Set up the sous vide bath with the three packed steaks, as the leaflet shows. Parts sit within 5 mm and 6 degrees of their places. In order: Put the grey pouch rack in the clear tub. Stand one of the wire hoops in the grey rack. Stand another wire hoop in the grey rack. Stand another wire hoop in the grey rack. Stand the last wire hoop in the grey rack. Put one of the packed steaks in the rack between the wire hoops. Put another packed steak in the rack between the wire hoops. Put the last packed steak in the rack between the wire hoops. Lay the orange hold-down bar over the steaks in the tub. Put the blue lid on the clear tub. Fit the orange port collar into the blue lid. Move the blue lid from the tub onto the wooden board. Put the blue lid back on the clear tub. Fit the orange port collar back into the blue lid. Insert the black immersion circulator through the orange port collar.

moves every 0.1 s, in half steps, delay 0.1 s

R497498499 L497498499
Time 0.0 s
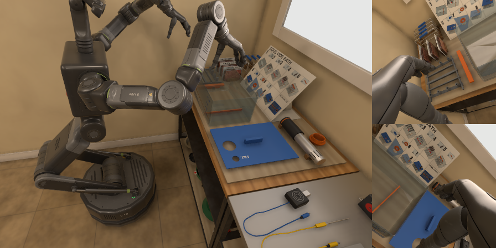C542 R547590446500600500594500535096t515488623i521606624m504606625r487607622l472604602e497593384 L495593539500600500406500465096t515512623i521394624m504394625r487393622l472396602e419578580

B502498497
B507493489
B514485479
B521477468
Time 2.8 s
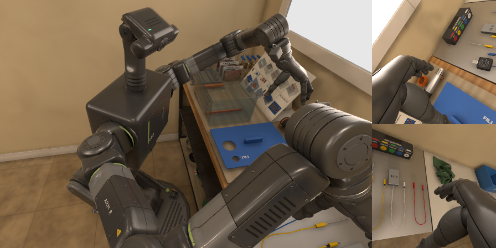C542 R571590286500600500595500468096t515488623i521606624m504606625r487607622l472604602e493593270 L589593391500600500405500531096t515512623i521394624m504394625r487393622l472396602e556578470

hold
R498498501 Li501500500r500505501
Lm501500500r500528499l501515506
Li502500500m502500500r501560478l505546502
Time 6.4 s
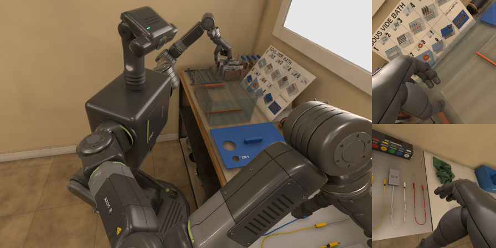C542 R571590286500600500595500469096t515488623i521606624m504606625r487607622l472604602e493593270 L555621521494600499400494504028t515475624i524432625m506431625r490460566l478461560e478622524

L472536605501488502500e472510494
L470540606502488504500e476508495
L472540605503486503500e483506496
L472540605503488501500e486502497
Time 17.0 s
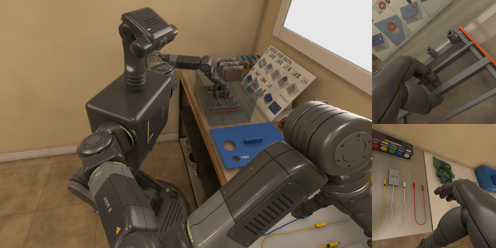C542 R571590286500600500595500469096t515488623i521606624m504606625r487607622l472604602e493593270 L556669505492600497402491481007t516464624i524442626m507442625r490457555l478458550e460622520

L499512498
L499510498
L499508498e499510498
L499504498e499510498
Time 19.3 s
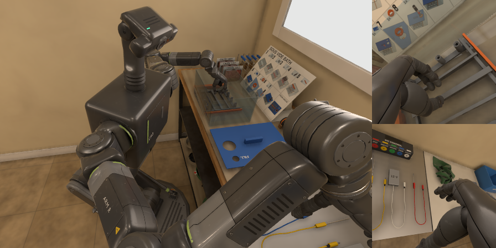C542 R570590286500600500595500469096t515488623i521606624m504606625r487607622l472604602e493592270 L556659505492600497402492481018t515470624i524437626m507436625r490458557l478459552e460621521

Re500498500 L506400541e528488510
Re500498500 L509404559l500500502e532486510
L510410570r500500502e534484510
L510416576r500500502e539480510
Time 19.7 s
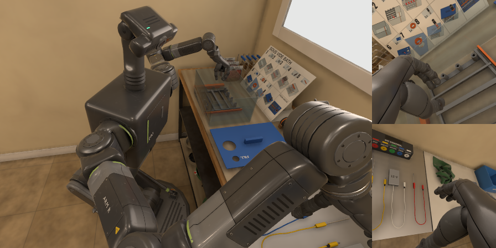C542 R571590286500600500595500469096t515488623i521606624m504606625r487607622l472604602e493592270 L557639513492600497402492480024t515473624i524434626m507434625r490460563l478460556e466619523

L509420579r500500502l500500502e541482509
L509428579r500500502e542480508
L509442574
L509462557l501501501
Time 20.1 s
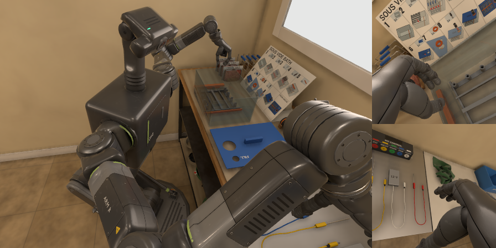C542 R571590286500600500595500469096t515488623i521606624m504606625r487607622l472604602e493592270 L559623529492600496402491481024t515473624i524434626m507434625r490460565l478460558e474615524

L505484539
L501494519
hold
hold
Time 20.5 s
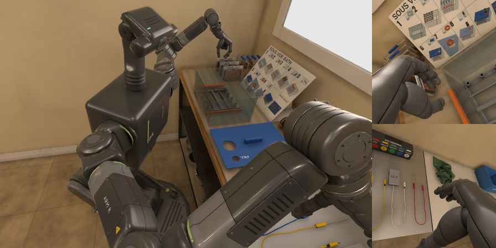C542 R571590286500600500595500469096t515488623i521606624m504606625r487607622l472604602e493592270 L560619538492600496402491481024t515473624i524434626m507434625r490460566l479461559e478613525

hold
R499492498 L499494498e489484500
R497476499e490472502 L497478499e474452500
R496458500499500498500e484450504 L496460500499498498500e466422501
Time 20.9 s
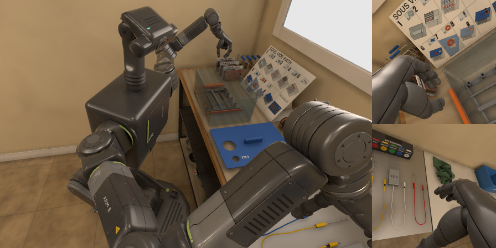C542 R571590286500600500595500468096t515488623i521606624m504606625r487607622l472604602e493592270 L560618538492600497402491481024t515473624i524434626m507434625r490460566l479461559e478612525

R493444499e481436506 L495446498e468408500
R496450500e486442508 L497450497e477418501
R499462498e490450506 L499458498e483430501
R503468497e492456506 L504462498e486436502
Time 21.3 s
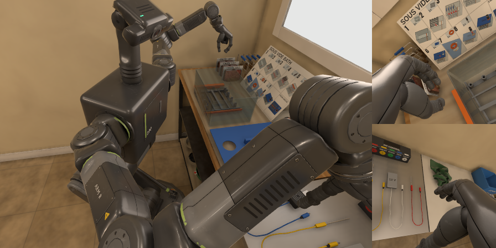C542 R570580287501600500595499468096t515488623i521606624m504606625r487607622l472604602e490581271 L559610538492600496402492480024t515473624i524434626m507434625r490460566l479461559e472595525

R505468496e491454504 L503464497e486430502
R505478496501500502500e488458503 L502472495e483430501
R502492495e492476501 L500486496501500502500e488450498
Re497494499 Le495478498
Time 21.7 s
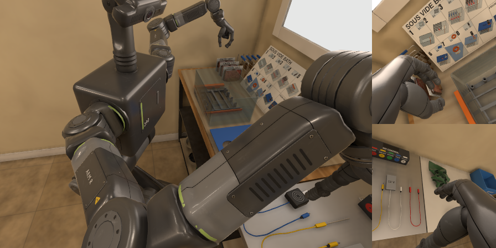C542 R570574287500600500595500469096t515488623i521606624m504606625r487607622l472604602e488572272 L560603538492600496402492480024t515473624i524434626m507434625r490460566l479461559e469582525

R501504497
hold
hold
hold
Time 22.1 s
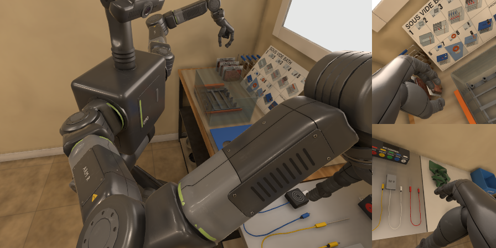C542 R571574286499600500595500468096t515488623i521606624m504606625r487607622l472604602e487571272 L560603538491600496402491480024t515473624i524434626m507434625r490460566l479461559e468579525

B498503497
B493511491
B486521483
B480531476
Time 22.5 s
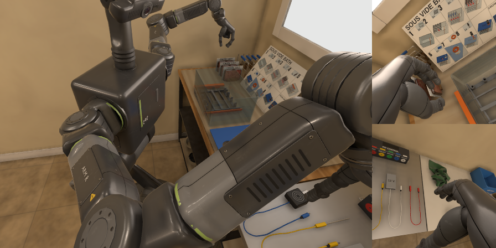C542 R569575286499600500595501467096t515488623i521606624m504606625r487607622l472604602e485571274 L561602538491600497402491481024t515473624i524434626m507434625r490460566l479461559e469579527

B475539469
B471545464
B468551460
L502498499 B467554458
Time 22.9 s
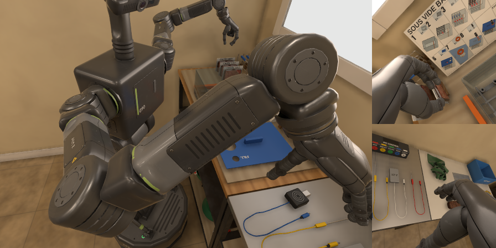C542 R554574296500600500591500459096t515488623i521606624m504606625r487607622l472604602e470571290 L569603548491600497401491490024t515473624i524434626m507434625r490460566l479461559e477579544

B466555457
B467553458
B469550460
B472546463
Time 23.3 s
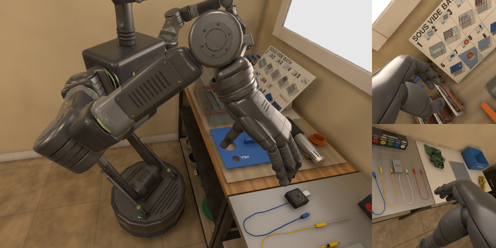C542 R535574313500600500585500448096t515488623i521606624m504606625r487607622l472604602e451571317 L583603560491600498400491503024t515473624i524434626m507434625r490460566l479461559e491579568

B476539469
B480531476
B485522482
B492512490
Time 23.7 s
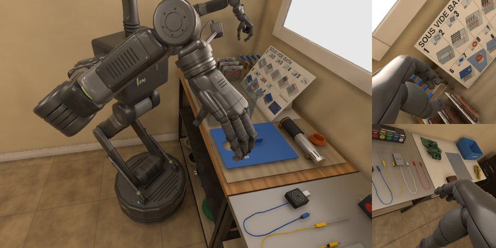C542 R522574326500600500580500439096t515488623i521606624m504606625r487607622l472604602e438571338 L594603567491600499401491513024t515473624i524434626m507434625r490460566l479461559e503579584

hold
hold
hold
hold
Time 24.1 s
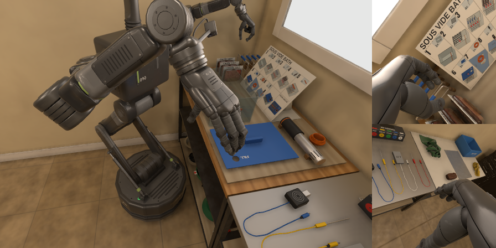C542 R520574327500600500578500438096t515488623i521606624m504606625r487607622l472604602e436571342 L596602567491600500401491514024t515473624i524434626m507434625r490460566l479461559e505579587

hold
hold
hold
R498500494
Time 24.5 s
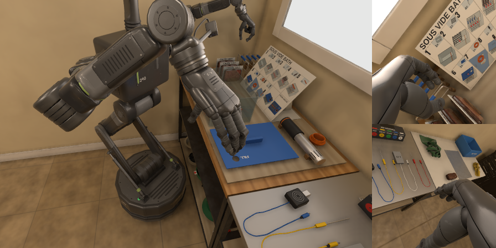C542 R520574328499600500579500438096t515488623i521606624m504606625r487607622l472604602e437571342 L596603568491600499401491514024t515473624i524434626m507434625r490460566l479461559e505579587

hold
hold
hold
L508504514500496500500t500499500i500501500m500501500
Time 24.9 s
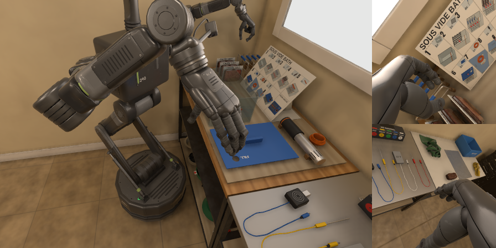C542 R520574327500600500579500438096t515488623i521606624m504606625r487607622l472604602e437571342 L596603568491600500401491514024t515473624i524434626m507434625r490460566l479461559e505579587

L515512531501494497500
L524530546501488497500
L529548559500484496500
L532562567502478495500
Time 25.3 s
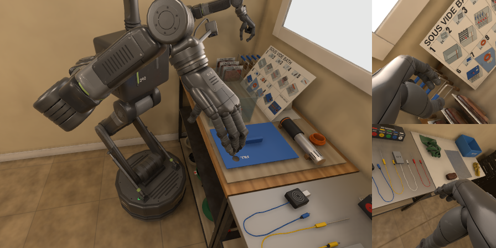C542 R520574328499600500579500438096t515488623i521606624m504606625r487607622l472604602e437571342 L599606573492600499401492510022t515472624i524434626m507435625r490460566l479461559e506579587

L533568569503476492500
L531572565503476492500
L530574561501476493500
L526576552501478493500
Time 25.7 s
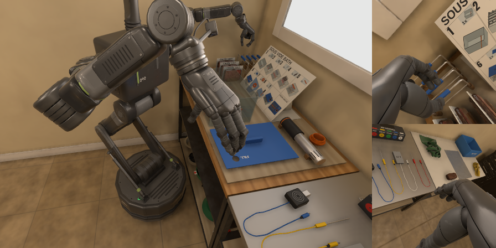C542 R520574328500600500579500438096t515488623i521606624m504606625r487607622l472604602e437571342 L606620587496600499400496494022t515472624i524434626m507435625r490460566l479461559e506582587

L522574543502480495500
L513560527503486497500
L505540511501492497500
L501520502501496497500
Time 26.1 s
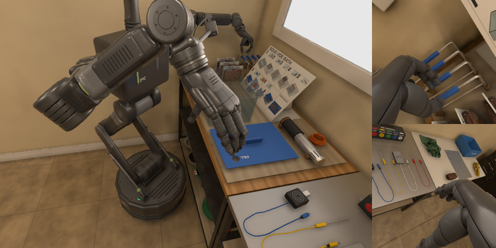C542 R520574328499600500579500438096t515488623i521606624m504606625r487607622l472604602e437571342 L610635596499600500402499481022t515472624i524434626m507435625r490460566l479461559e509584586

hold
hold
hold
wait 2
L498512501
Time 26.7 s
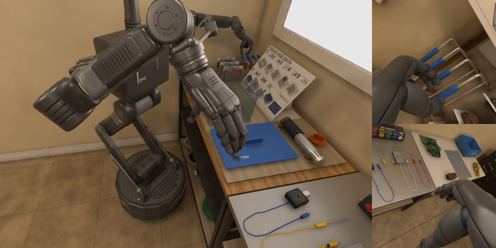C542 R520574327499600500578500438096t515488623i521606624m504606625r487607622l472604602e437571342 L611637597500600500402500479022t515472624i524434626m507435625r490460566l479461559e509584587

L496526502
L496534500
L497532499
L499520498
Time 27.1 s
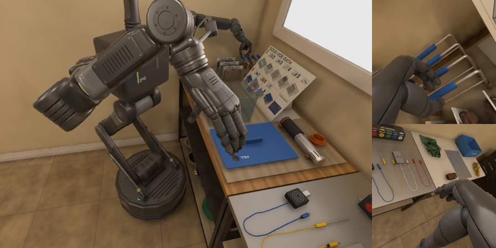C542 R520574327499600500579500438096t515488623i521606624m504606625r487607622l472604602e437571342 L610642597500600500402500479022t515472624i524434626m507435625r490460566l479461559e509585587

hold
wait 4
L499496498
hold
hold
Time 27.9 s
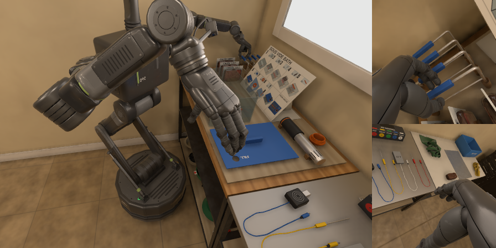C542 R520574327499600500579500438096t515488623i521606624m504606625r487607622l472604602e437571342 L610645597500600500402500479022t515472624i524434626m507435625r490460566l479461559e509585587

hold
Lt500495500i500506500m500505500
hold
Lt500495500i500507500m500505500
Lt499495500i500507500m500506500
Lt499496500i500507500m500505500
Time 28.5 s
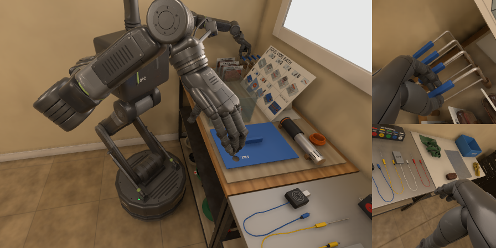C542 R520574327499600500579500438096t515488623i521606624m504606625r487607622l472604602e437571342 L610645597500600500402500479012t516467625i524440626m507440625r490460566l479461559e509585587

Lt500499500i500503499m500501500
Lt501494498i499505498m499502498r500500499
Lt501488496i498507497m499505497r500500497l500500498
Lt501485494i498509496m499507496
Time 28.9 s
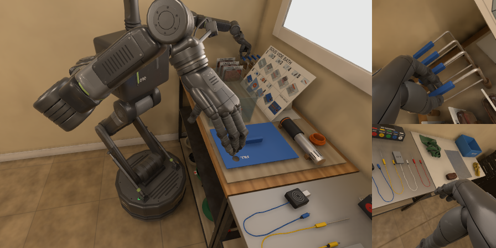C542 R520574327499600500579500438096t515488623i521606624m504606625r487607622l472604602e437571342 L610645597500600500402500479009t515466625i524442626m507442626r490460566l479461559e509585587

Lt501486495r500500497l501500497
Lt501485495i498510496m500507497r500500497
Li498510497r500500497l501499497
L499486498r500500497
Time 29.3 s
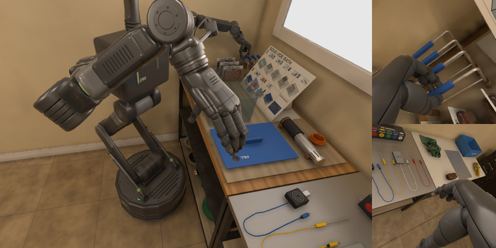C542 R520574327499600500579500438096t515488623i521606624m504606625r487607622l472604602e437571342 L610645597500600500402500479007t515465624i524443626m507443625r490460562l479461556e509585587

L499468498
L499448498r500499497l500500498
L498436496
L496428495500504500500e498496501
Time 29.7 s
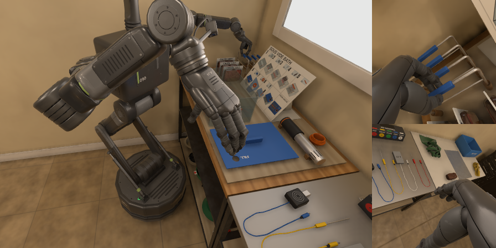C542 R520574327499600500579500438096t515488623i521606624m504606625r487607622l472604602e437571342 L610638597500600500402500479007t515465624i524443626m507443625r491460559l479460553e509584587

L494420492500510500500t502485495r499499498l500499498e498500501
L485414480500518500500
L472408464500526500500
L460406450500532500500r500498499l500499499
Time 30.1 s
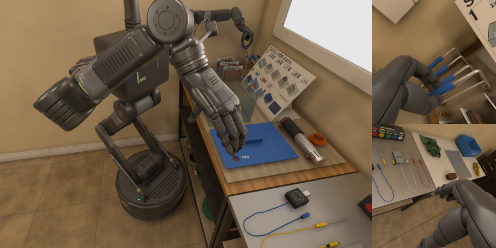C542 R520574328499600500578500438096t515488623i521606624m504606625r487607622l472604602e437571342 L608623595500600500401500488007t515465624i524443626m507443625r490459557l479459551e507583587

L452410442500536500500
L447416435500540500500
L446422434500540500500
L446432432499540503500
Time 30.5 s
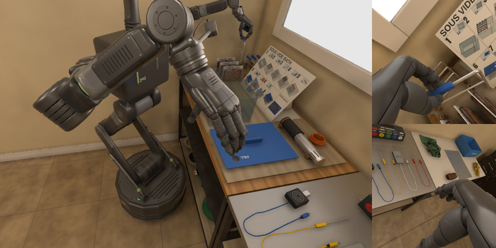C542 R520574327499600500578500438096t515488623i521606624m504606625r487607622l472604602e437571342 L599605584501600500401501513007t515465624i524444626m507443625r490457556l478458551e502581588

L446438432499540503500
L446444432498540501500
L445446430498540501500
L444450428500542500500
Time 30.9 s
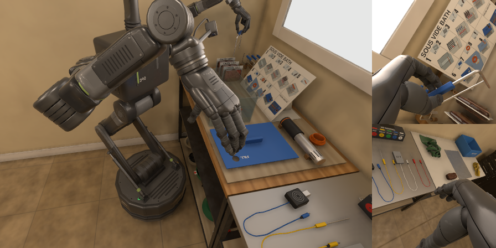C542 R520574327499600500579500438096t515488623i521606624m504606625r487607622l472604602e437571342 L588593571501600500408500540007t515465624i524444626m507443625r490457556l478458551e499581588

L443456426501542502500
L442462424499540503500
L439466421499540503500
L438474420498540501500
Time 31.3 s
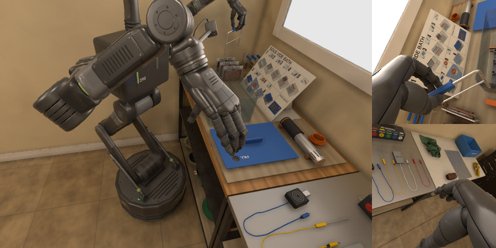C542 R520574327499600500578500438096t515488623i521606624m504606625r487607622l472604602e437571342 L576585557500600501423500563007t515465624i524444626m507443625r490457556l478458551e498581588

L436482418498542501500
L435496417498542501500
L432512416499540503500
L436534420499538503500
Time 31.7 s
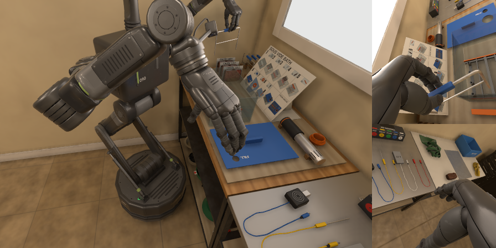C542 R520574328499600500579500438096t515488623i521606624m504606625r487607622l472604602e437571342 L563583541501600501444500583007t515465624i524444626m507443625r490457556l478458551e499583588

L444560428499538503500
L456584442498538501500
L470600460498536501500
L484608476498530501500
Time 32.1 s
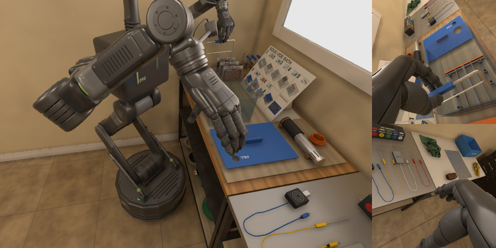C542 R520574327499600500579500438096t515488623i521606624m504606625r487607622l472604602e437571342 L553596528500600501467499594007t515465624i524443626m507443625r490457556l478458551e497588589

L493614488498520501500
L498610494500510500500e463528500
L499606498t504485495e465526499
L499586498e473518498
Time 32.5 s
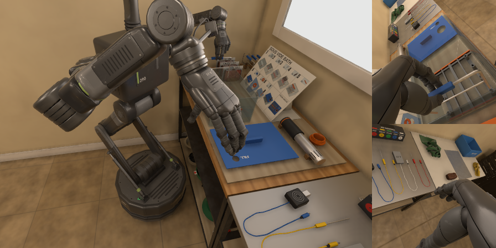C542 R520574327499600500578500438096t515488623i521606624m504606625r487607622l472604602e437571342 L552619526500600501479499598007t515465624i524443626m507443625r490457556l478458551e490595589

L499562498e480512500
L499538498500500500500
L499514498
hold
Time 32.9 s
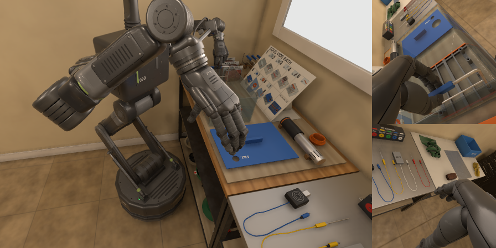C542 R520574328500600500579500438096t515488623i521606624m504606625r487607622l472604602e437571342 L551631526500600500479500598007t516465624i524443626m507443625r490457556l478458551e486598589

hold
hold
L502506495498498501500
L502514495496496502500
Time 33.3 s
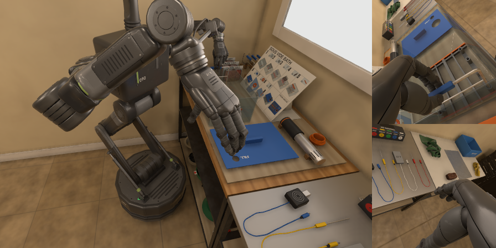C542 R520574327500600500578500438096t515488623i521606624m504606625r487607622l472604602e437571342 L551631526500600500479500598007t516465624i524443626m507443625r490457556l478458551e485598589

L502518495
L501516497
L501512497
L499508498503500501500
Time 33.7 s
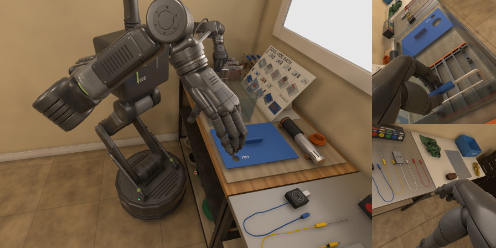C542 R520574327500600500578500438096t515488623i521606624m504606625r487607622l472604602e437571342 L552635526499600499478501597007t516465624i524443626m507443625r490457556l478458551e485598589

L501504497504500500500
L500502496509500501500
L500502496510500502500
L500502496510500502500
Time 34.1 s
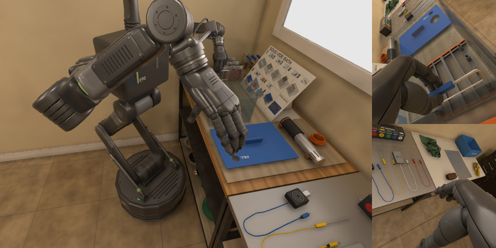C542 R520574327500600500579500438096t515488623i521606624m504606625r487607622l472604602e437571342 L552636525499600502478497597007t516465624i524443626m507443625r490457556l478458551e486597589

L500502496510500502500
L500502496510500502500
L499502498510500502500
L499504498510500502500
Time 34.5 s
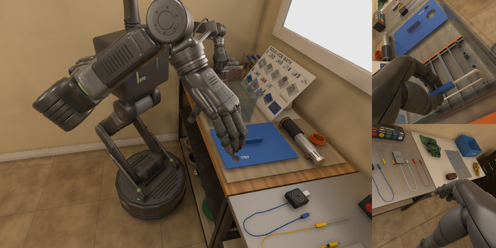C542 R520574327500600500579500438096t515488623i521606624m504606625r487607622l472604602e437571342 L552637525497600509478491597007t516465624i524443626m507443625r490457556l478458551e489595589

L500502496512500502500t502485495m499505498
L500502496512500502500
L501502497510500502500
L499504498510500502500
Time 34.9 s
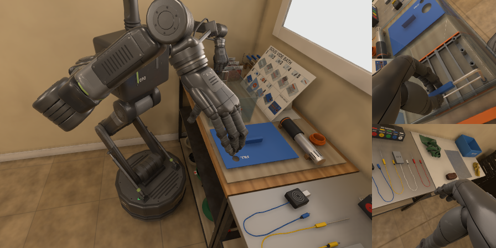C542 R520574327500600500579500438096t515488623i521606624m504606625r487607622l472604602e437571342 L552638525495599516478483596007t516466624i524443626m506443625r490457556l478458551e492592589

L499506498509500501500
L499508498507500501500
L501510497507500501500
L501510497507500501500
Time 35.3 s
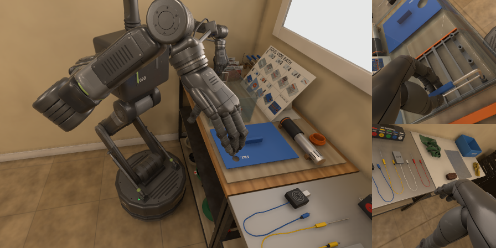C542 R520574327500600500579500438096t515488623i521606624m504606625r487607622l472604602e437571342 L552640525494598521478478595008t516466625i524444626m506443625r490457556l478458551e494591589

L499510498507500501500
L499510498507500501500
L499510498507500501500
L499508498507500501500
